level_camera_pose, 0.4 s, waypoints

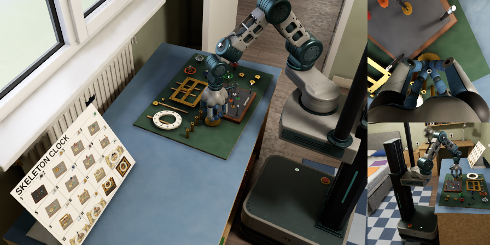R 123 1089 1163, 0 100 0, -37 0 -93, 7, tips 0 -12 157, 14 0 157, 0 14 158, -13 0 157. Base. Camera 1139, 0 70 72, 100 0 0
R531772541500600500463500407007t500500500i500500500m500500500r500500500 B500500500

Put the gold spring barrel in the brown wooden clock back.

R531766541500600500463500407000t500512494i482500490m500480489r518500490
